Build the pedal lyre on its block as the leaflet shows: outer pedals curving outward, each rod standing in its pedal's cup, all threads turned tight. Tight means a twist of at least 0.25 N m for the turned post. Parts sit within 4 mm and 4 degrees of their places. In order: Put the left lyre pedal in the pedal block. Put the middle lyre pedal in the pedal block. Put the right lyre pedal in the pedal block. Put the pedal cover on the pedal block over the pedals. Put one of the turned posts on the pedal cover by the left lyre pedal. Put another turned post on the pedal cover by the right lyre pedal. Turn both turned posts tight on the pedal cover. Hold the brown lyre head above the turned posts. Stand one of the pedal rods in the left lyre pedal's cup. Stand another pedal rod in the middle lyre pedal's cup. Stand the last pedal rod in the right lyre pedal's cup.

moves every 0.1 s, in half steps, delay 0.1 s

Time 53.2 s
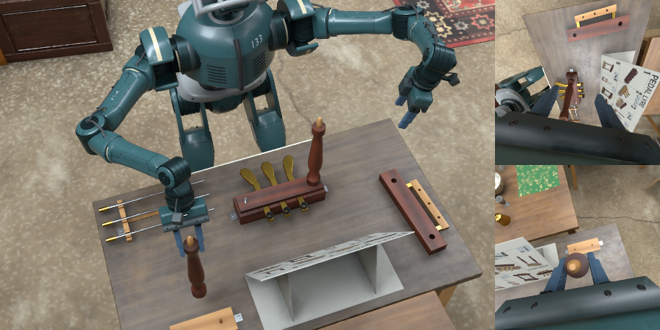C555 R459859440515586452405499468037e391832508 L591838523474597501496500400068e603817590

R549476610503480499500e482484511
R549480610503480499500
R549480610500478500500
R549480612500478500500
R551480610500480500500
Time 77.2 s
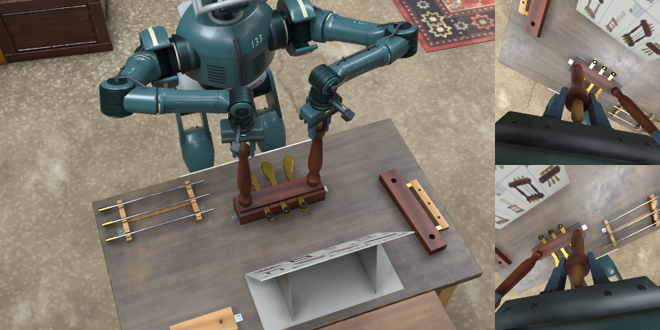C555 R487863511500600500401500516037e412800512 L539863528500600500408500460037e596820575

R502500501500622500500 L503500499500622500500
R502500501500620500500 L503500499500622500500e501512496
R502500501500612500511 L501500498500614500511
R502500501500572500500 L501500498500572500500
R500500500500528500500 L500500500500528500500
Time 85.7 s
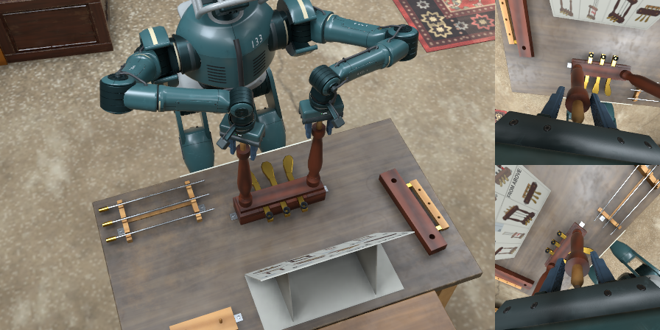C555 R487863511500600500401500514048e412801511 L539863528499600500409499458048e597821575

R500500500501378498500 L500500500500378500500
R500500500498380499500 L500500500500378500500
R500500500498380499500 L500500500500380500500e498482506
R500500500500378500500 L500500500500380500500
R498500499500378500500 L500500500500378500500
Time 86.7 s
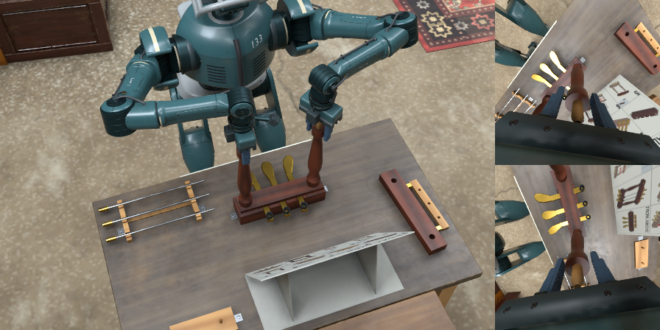C555 R487863510500600500549500413048e412814505 L539863528500600500588500453048e595812578

R500500500500378500500e504516495 L500500500500380500500
R500500500500380500500 L500500500500378500500
R500500500500380500500 L500500500499378502500e493478508
R500500500500386500492 L500500500499386502492
R500500500500426500500 L500500500500428500500
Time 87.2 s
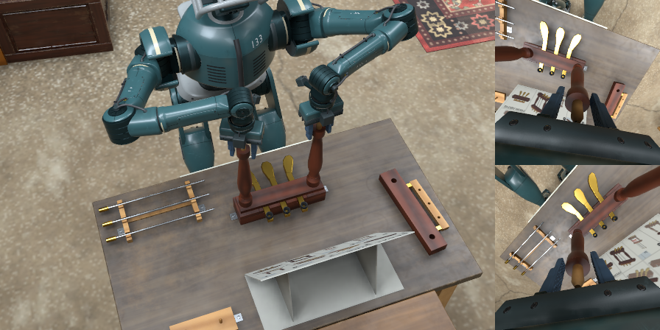C555 R487863511500600500600500502046e413819504 L539863528500600500583500556044e594806580

L500500500500472500492
R500500500500496500492 L500500500500496500492
hold
hold
L500500500500500500492
R498500499500502500492
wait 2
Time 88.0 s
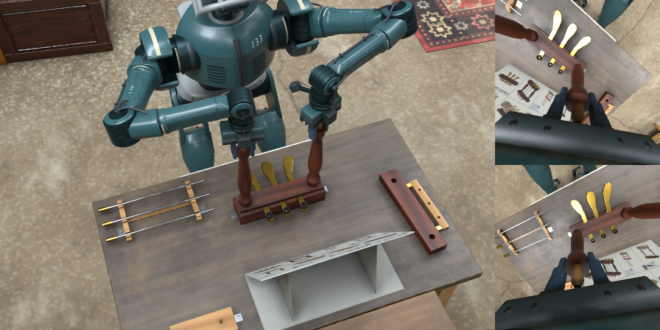C555 R487863511501600500599499515037e413820503 L539863528500600500576500566037e594806580

R498500499499548502500 L500500500500548500500
R500500500500596500500e498480506 L500500500500596500500e506514495
R500500500500616500500 L500500500500616500500
R500500500500616500500 L500500500500616500500
R500500500500618500500 L500500500500618500500e504516495
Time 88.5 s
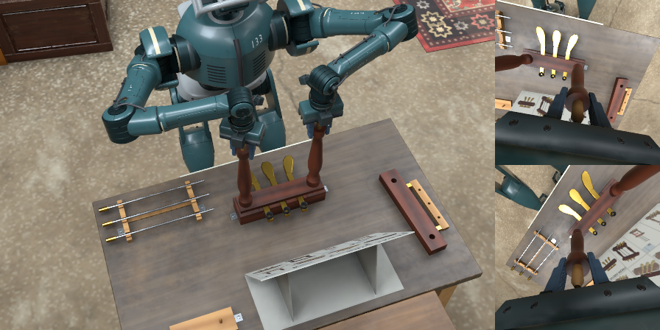C555 R487863511501600500588499452037e412816504 L539863528500600500600500506037e595810579

R500500500500618500500 L500500500500618500500
R500500500500618500500e498478508 L502500501500618500500
R500500500500618500500 L502500501500618500500
R500500500502618501500 L502500501500618500500e502514494
R500500500502618501500 L502500501498618499500
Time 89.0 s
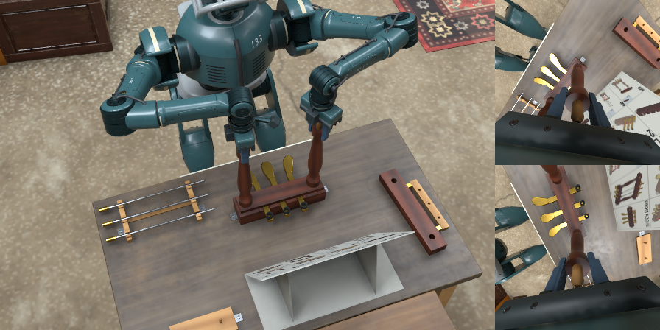C555 R487863511500600499499499400037e412811506 L539863528499600500553501415037e596814577

R500500500500618500500e498472512 L502500501498618499500
R500500500500618500500 L502500501498616499500
R500500500500618500500 L502500501498616499500e501514496
R500500500500614500500 L503500499498614499500
R500500500500594500500 L503500499498594499500
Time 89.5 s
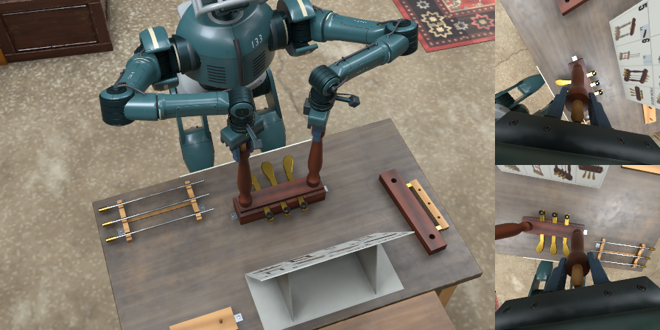C555 R487863511500600500412500453037e412804509 L539863528500600501451500413037e596819576

R500500500500572500500 L503500499498574499500
R500500500501564498500 L503500499498564499500e502504501
R500500500501564498500 L503500499498562499500
R501500498500564500500 L502500501500562500500
R500500500500562500500e501480511 L499500502500564500500
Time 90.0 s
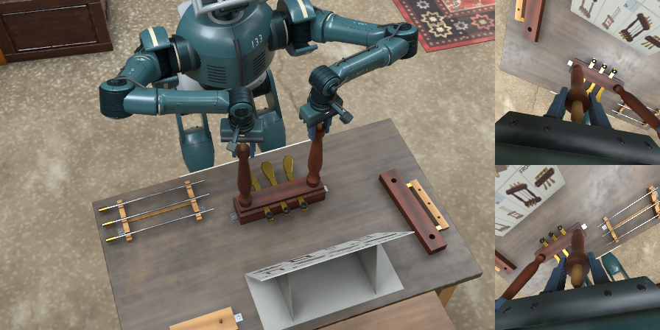C555 R487863511500600500401500514037e412801511 L539863528500600500409500459037e597821575

R500500500500564500500 L501500504500564500500
R500500500500562500500 L501500504500562500500
R500500500501540498500 L501500503500540500500
hold
hold
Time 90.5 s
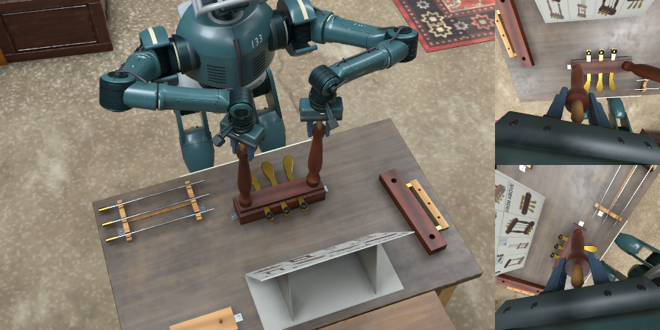C555 R487863511500600500415500553038e412798513 L539863528500600500400500499037e597823574

R500500500500506500520 L501500503500506500521
hold
hold
hold
hold
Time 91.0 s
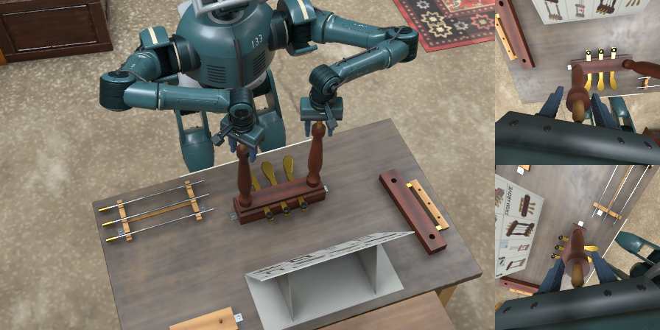C555 R487863511500600500417500555058e412797513 L539863528500600500400500502058e597823575

hold
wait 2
R500498500500496500500 L500498500500498500500
R500490500500486500500 L500490500500486500500
R500478500500472500500 L500478500500472500500e494480500
R499460502500448500500 L500460500500450500500e492466504
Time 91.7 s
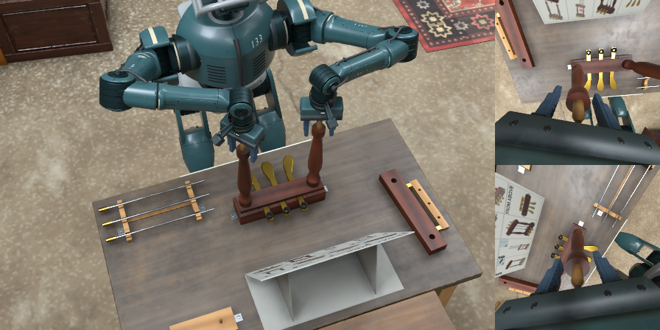C555 R487862511500600500413500550058e412798513 L539862528500600500400500496058e597821575

R499444502500428500500 L500446500500430500500
R499434502500416500500 L500436500500418500500
R496430499502416501500 L502434501500412500500
R482432498508440500500 L509438499500410500500e490460512
R461438496515472500476 L520448496500410500511e495464517
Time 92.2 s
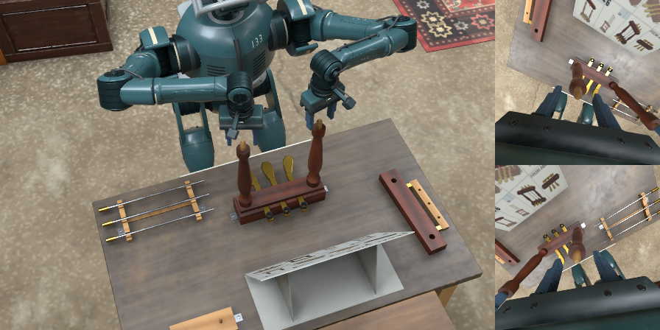C555 R487846511500600501401500486058e411798513 L539847528500600500425500433058e594811576

R432462489523510501500 L537476491500410500500e505482523
R408490486527538502500 L554506488500412500500e516500528
R399526483527550502500 L571542482499416502500e525518533
R397550482525550500500 L580566479499420502500
R401566481521544498500e399554527 L580586479500426500500
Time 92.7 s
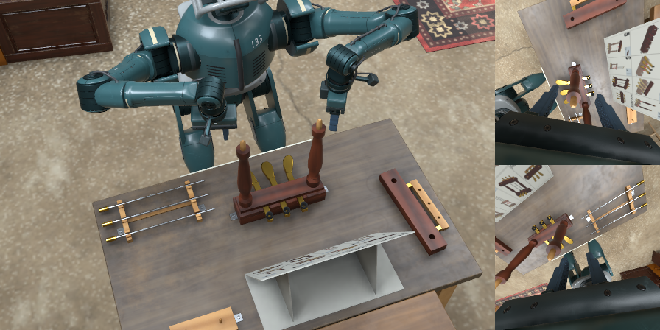C555 R465843507502598522400501507034e390805516 L553847525499600499496499400069e598812584

R403574482518540497500 L578592478500430500500
R407578483516536497500 L576596480500434500500
R409582482516536497500 L576598480500438500500
R414584479514534494500 L574598479500440500500
R416586480513534493500 L572598479500438500500e510532509
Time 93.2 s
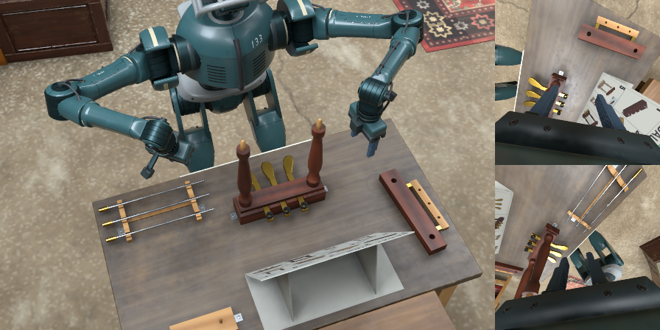C555 R440863502516593534409500542034e367822526 L573872520499600500555500416069e604824589

R416588480511532493500 L571598480500438500500e506526506
R417588478511532493500 L572598479499436497500
R419590477511534493500 L574598479499434497500
R421590477509534492500 L572598479500432500500
R421592477509534490500 L572596479500430500500
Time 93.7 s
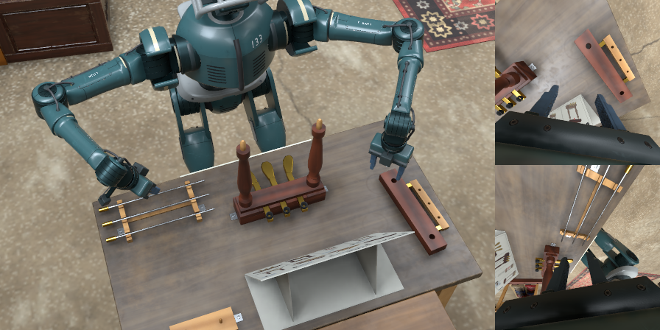C555 R418887496533587536426500568034e356835539 L593899515500600500592500462069e604833588

R422592475507534490500 L572594477498426499500
R423594472507536490500 L570590478498424499500
R425592472507536490500 L564580478498428499500e484536465
R429590471506536489500 L550558482500442500500e482526469
R435584473504536489500 L531536487500460500500e486520477
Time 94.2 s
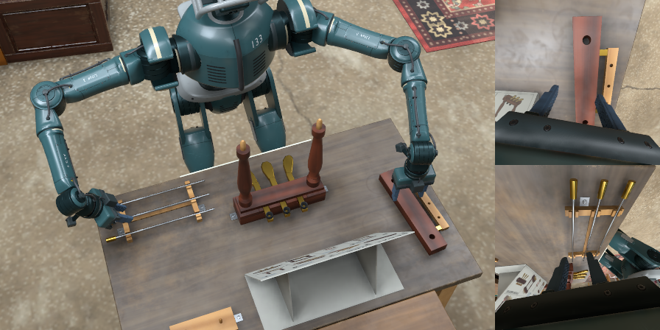C555 R398912490552580529451500587034e354839542 L611922510500600500596500526069e601843579

R450564478502528492500 L514516494497480501500e495510488
R467542485501518496500 L503506497
R483520493501510498500
hold
R501500498
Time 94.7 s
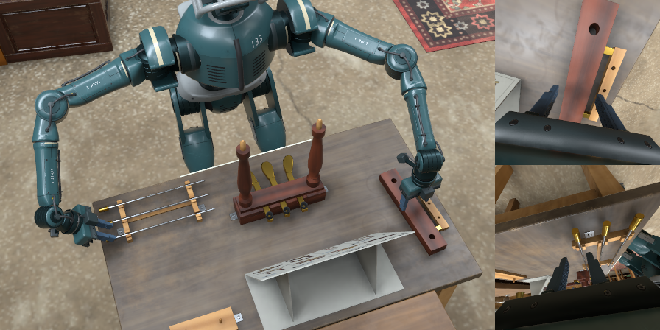C555 R388924486561576520468500595034e356842539 L614926509500600500592500539069e600844578

L500498500
hold
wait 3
L500508500
L502516501501500498500
L503530503
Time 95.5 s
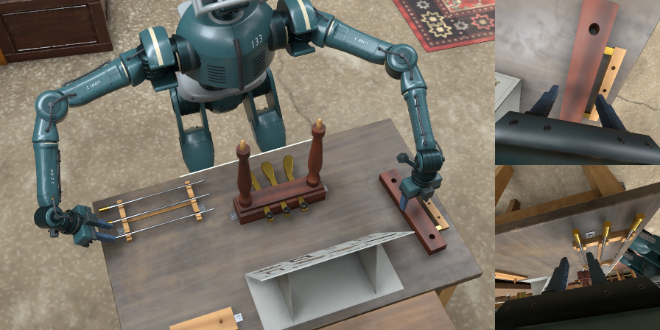C555 R388924486561577520468500595034e356842539 L614926509500600500592500539069e600845578

L503540503
L501544503502500501500
L500542500
L501532498
L502520501
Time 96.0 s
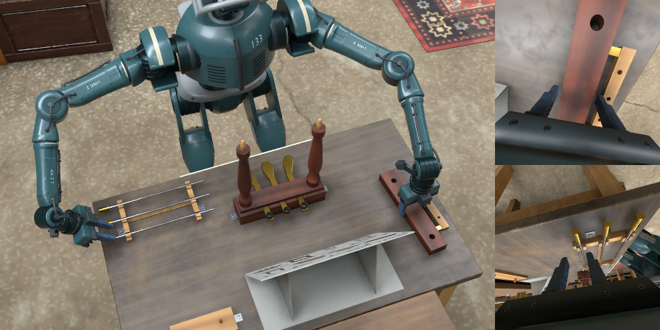C555 R388924486561577520468500595034e356842539 L614936509500600501592500539069e598850575

L500510500
hold
hold
L500500500500500500460
L500500500500500500460
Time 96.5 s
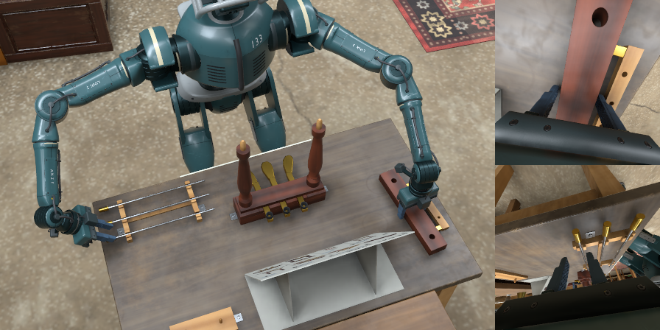C555 R388924486561577520468500595034e356842539 L614938509500600501592500539069e598851575

L500500500500500500460
L500500500500500500460
L500498500500500500490
L500492500500500500490
L500484500500500500490
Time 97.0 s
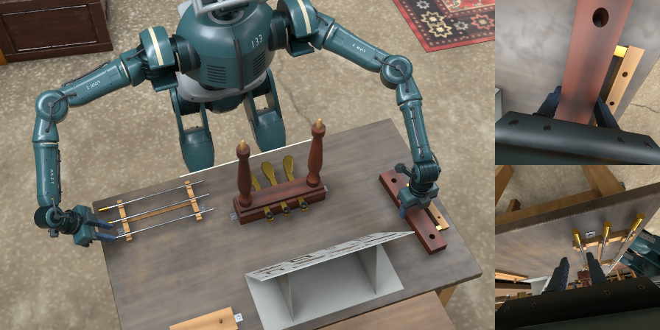C555 R388924486561577520468500595034e356842539 L614938509500600501592500539056e598851575

L500470500
L500458500
L500452500
L500454500e508472507
L500464500
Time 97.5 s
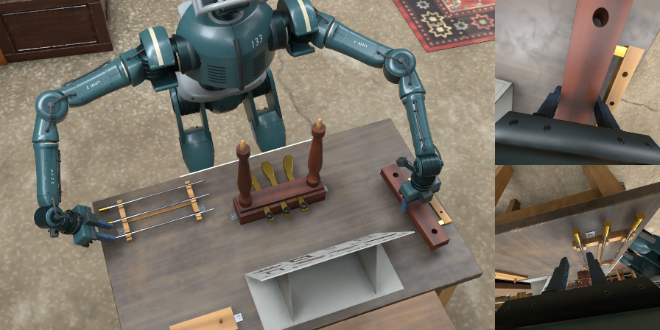C555 R388924486561577520468500595034e356842539 L614929509500600501592500539056e600846578

L500476500
L500488500
hold
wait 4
L497498501
hold
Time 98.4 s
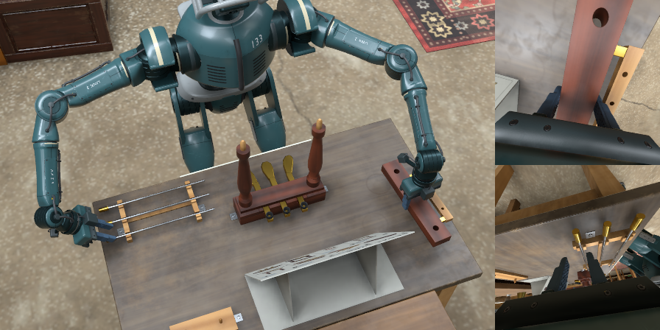C555 R388924486561577520468500595034e356842539 L614926509500600501592500539056e600844578

hold
L500496500
hold
L495488503501502498500
L486474506501506498500
L474452511500512500500
L459428516500518500500
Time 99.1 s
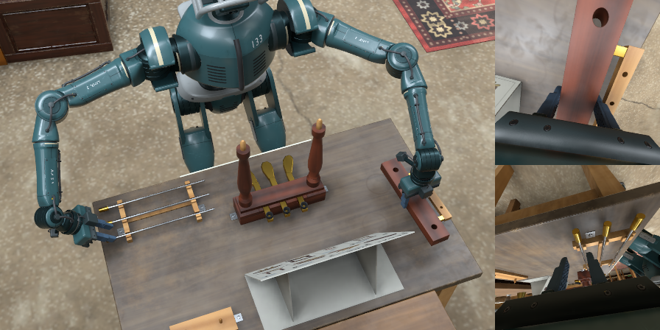C555 R388924486561577520468500595034e356842539 L612923510501600501593499536056e602841581

L447408521500522500500
L440398519500526500500e512452535
L437394514500528500500e506456521
L436394509502530501500e500456513
L436394505501532503500
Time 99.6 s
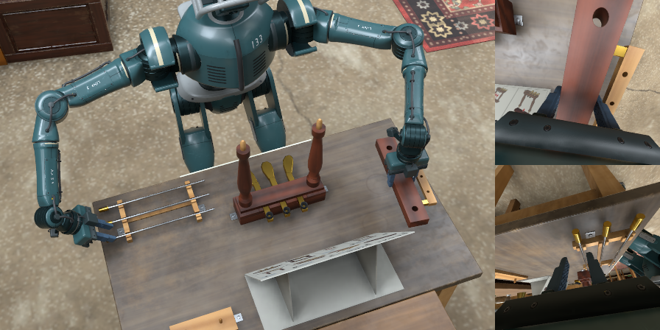C555 R388924486561577520468500595034e356842539 L598898514501600500599499514056e605830589

L435396500500532500500
L432396495500534500500
L429398492500534500500
L427400492502536501500e479458473
L425402491500538500500e474452469
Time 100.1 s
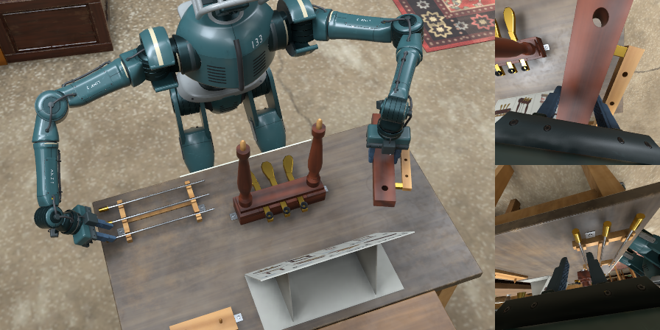C555 R388924486561577520468500595034e356842539 L580871513501600500599499484056e601820585

L421406490500540500500e469452465
L417412491500540500500e464456461
L411418491500542500500e460458460
L406422493500546500500e456460459
L399432500500548500500e454462460
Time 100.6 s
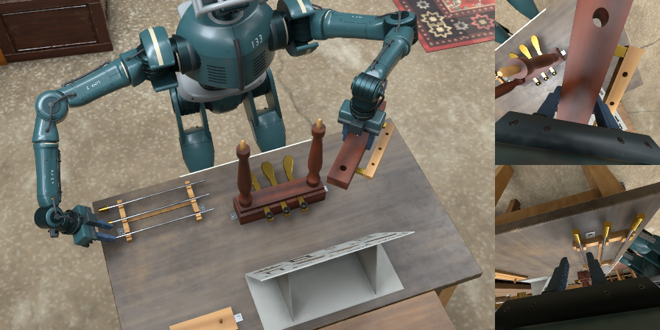C555 R388924486561577520468500595034e356842539 L558848511501600500586499448056e591809574

L396444505500548500500e451466462
L391456514500550500500e453472464
L386468521500550500500e453476464
L388484530500548500500e455480469
L395498534500544500500e458486472
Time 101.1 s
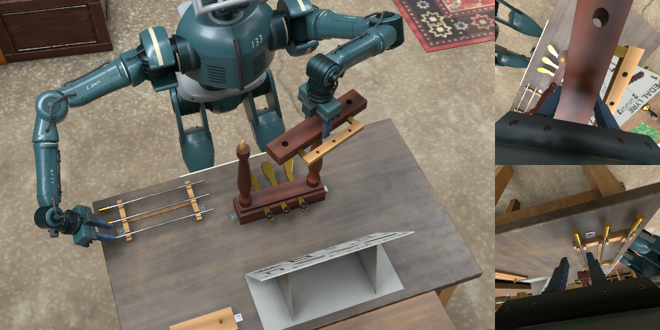C555 R388924486561577520468500595034e356842539 L529836514501600500554499416056e579801564

L414512532502536501500e466496475
L438522524501526503500e479502481
L466526514499514502500
L486520506500506500500
L497512501
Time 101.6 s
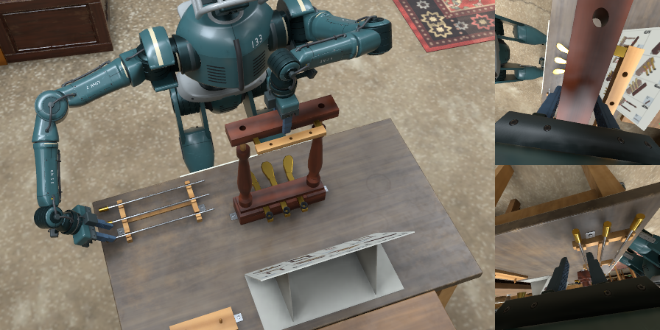C555 R388924486561577520468500595034e356842539 L512841520500600500531500405056e574802560

hold
hold
hold
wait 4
L500502500
L502506501
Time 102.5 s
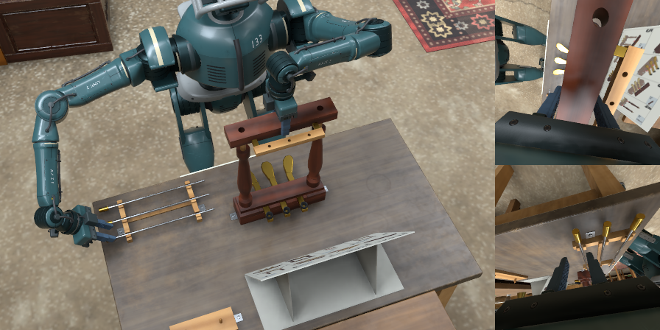C555 R388924486561577520468500595034e356842539 L512842520500600501531500405056e574802560

L503512499497500501500
L503518499
L503522499500500500500
L500524500
L500526500
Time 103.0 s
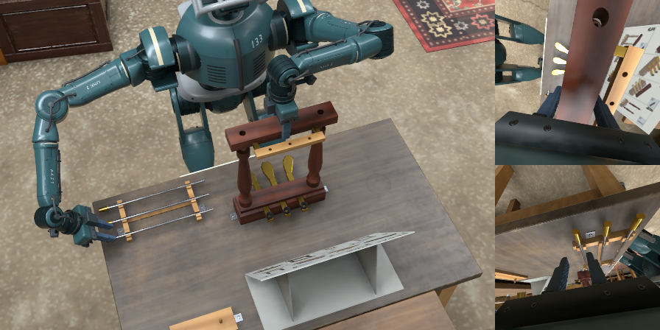C555 R388924486561577520468500595034e356842539 L513847520500600500531500405056e576805559

L500526500
L500524500
L500522500
L500516500
L500510500
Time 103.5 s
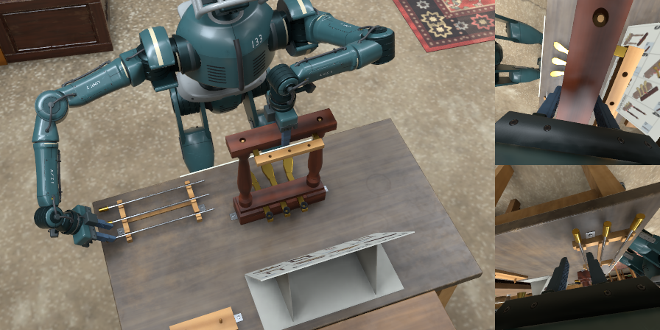C555 R388924486561577520468500595034e356842539 L513854520500600500531500405056e577808558

hold
hold
R499508502 L500504500500500500513
R496516505
R496530507499498502500
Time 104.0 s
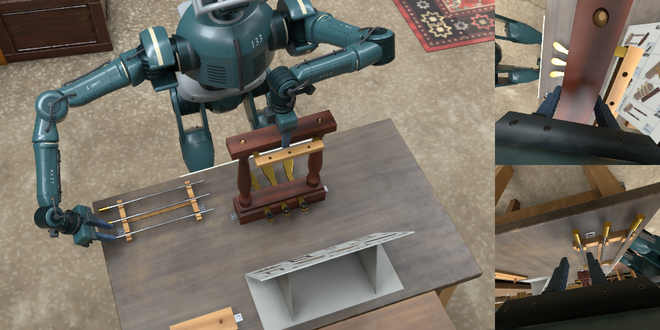C555 R388925486561577520468500595034e356842538 L513855520500600500531500405066e577809558

R496538507 L500498500
R496544505 L500488500
R497542501 L500474500
R500532500 L500456500499502502500e495476509
R500522500499500502466 L506440502499508502500
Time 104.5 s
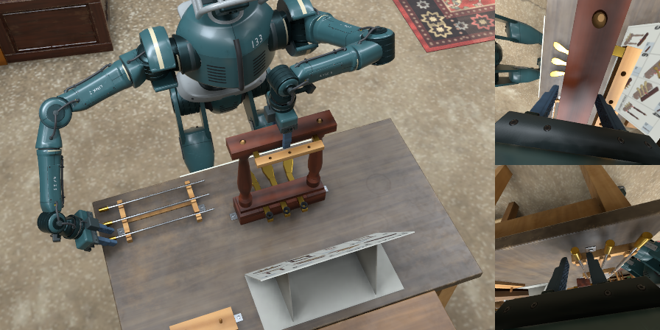C555 R387935488560577521467500594034e359845534 L512852520500600500531500405069e576806559

L523430505498524506500
L546432508499542510540
L576444511500556513540e551508545
L600458515500564513537e560508561
R501500498 L618470518502564513500e563506572
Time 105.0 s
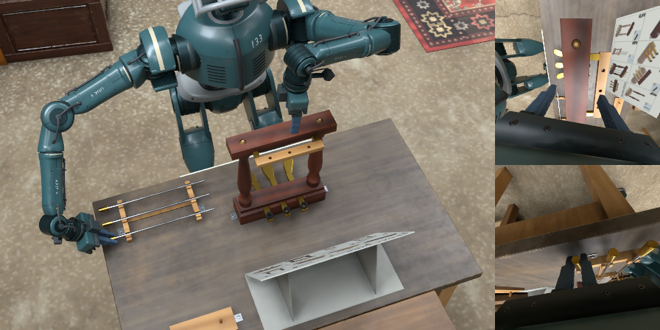C555 R387937488560578521467500594013e359846534 L525835521492600501498500400087e585805569

L624480520502562513500e554500574
L626486521505560512500e543496570
R501498498 L624484520505560510500e528490559
R501490498 L614482517506558508500e512484542
R500482500 L605480514506556506500e499474531
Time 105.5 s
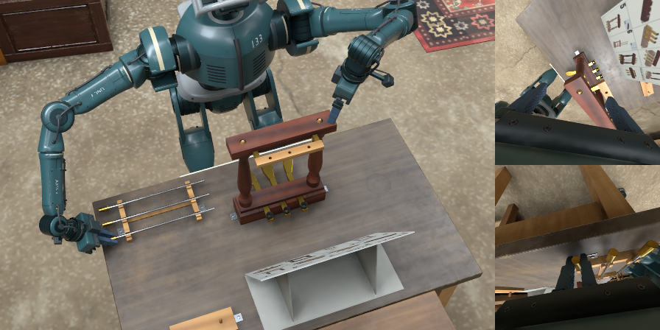C555 R387937488559578521467499594013e359846534 L557830527483598511445500416110e595804586

R500464500 L583482509507548504500e486460523
R499448502 L559484506505536504500e478452518
R499430502501500498500 L532490504502522501500e482464511
R501418503 L514496502e490484505
R501410503
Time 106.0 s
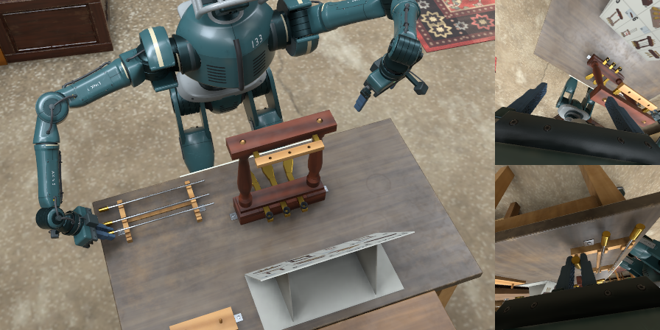C555 R387924488559578520468500595013e354841542 L574826529484597520421500438110e592796590

R499410502
R499424502
R502446501
R502470501
hold
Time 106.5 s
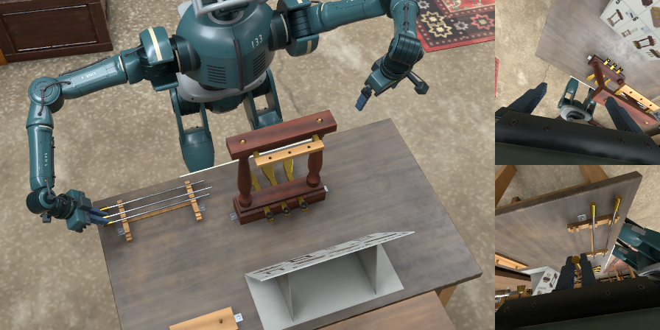C555 R387905488559578520468500595013e351840549 L574826529484597520421500438110e592796590

hold
hold
R511488499499496504500
R523472499496492511500
R540448500491486520500
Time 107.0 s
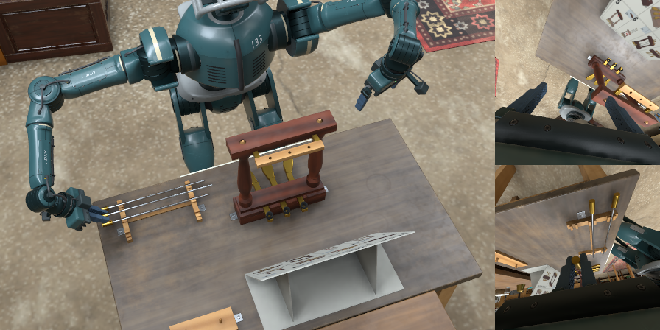C555 R388903488557579521466500594013e351839549 L574826529484597520421500438110e592796590

R552432500490480526500
R564420497487476529500
R568416492484476531500 L501500498
R568412490482476530500
R567412488482476530500e532460445
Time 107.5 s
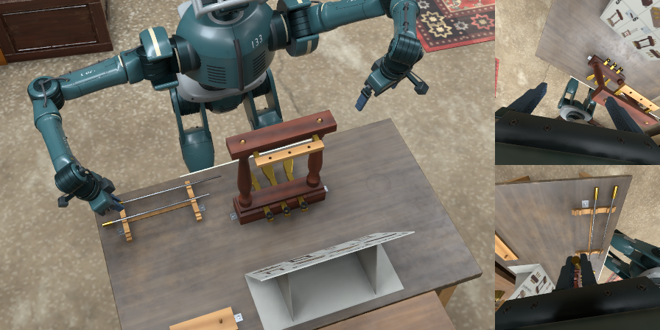C555 R403884486531594517449501586013e354836543 L574826529484597520421500438110e592796589

R566412485482474530500
R566410483481474528500
R567410481480474525500
R565408479478474522500
R566408477477472520500
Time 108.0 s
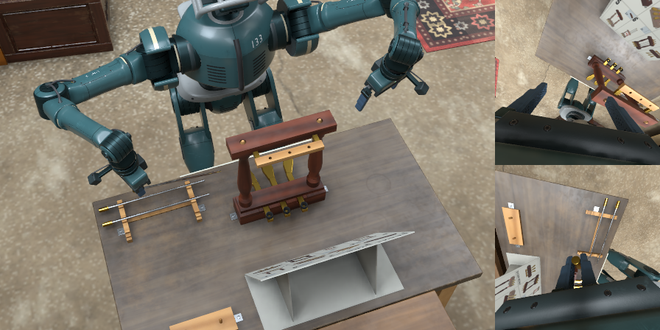C555 R421860482503600503430500571013e367822527 L574826529484597520421500438110e592796589

R568408477478472518500e565434462
R570406478476472517500e569418475
R570406478474472515500e569406493
R572406479474470515500e568410503
R572406477475468513500e569418507
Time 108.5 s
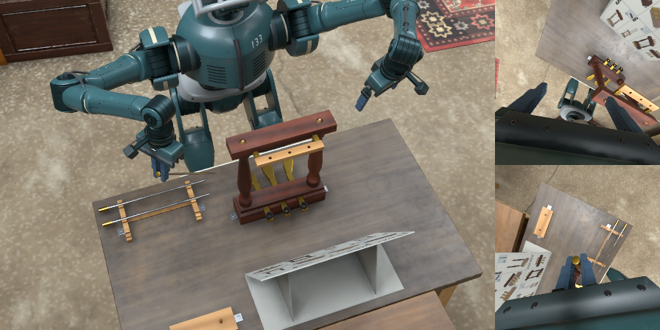C555 R440835476489597480414501551013e385801522 L574826529484597520421500438110e592796589

R574406477476468511500e567434508
R576406480474468509500e565448508
R577408482475466507500e563458507
R580408485475464505500
R583410490476462503500
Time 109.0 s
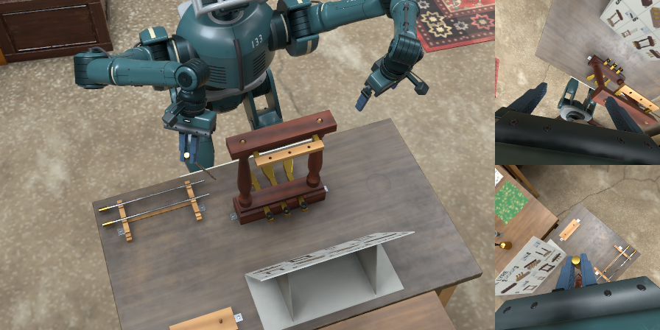C555 R460810470490589455402500522013e402787524 L574826529484597520421500438110e592796589

R585408495474460502500
R588410500475460499500
R591414505478458497500
R594420515480456498500
R595422524480456496500
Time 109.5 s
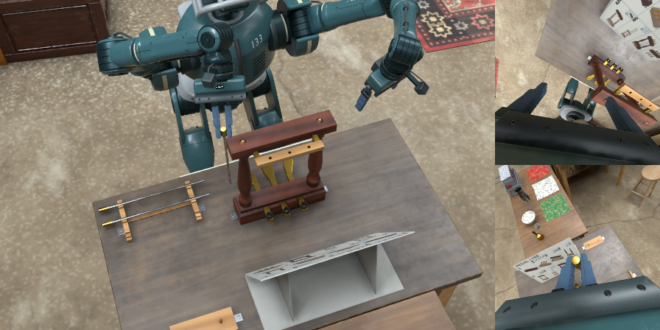C555 R483787470510577437401501485013e417780527 L574826529484597520421500438110e592796589

R598426535483454495500
R597434545485452493500
R598444556487452494500
R597452566491452495500
R594460576493454496500
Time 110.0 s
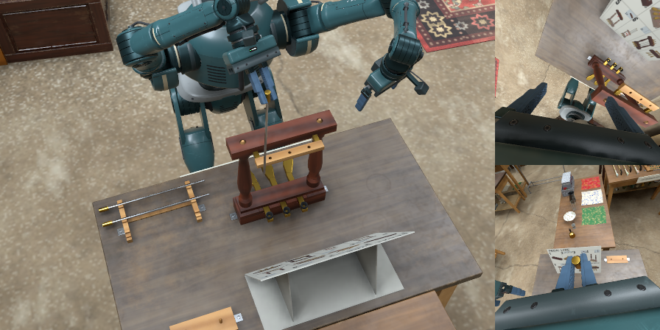C555 R509770482540568439416500445013e430777531 L574826529484597520421500438110e592796589

R589470585495456494500
R580480586497458497500
R571490581497462497500
R553504565499472497500
R532516544500482500500
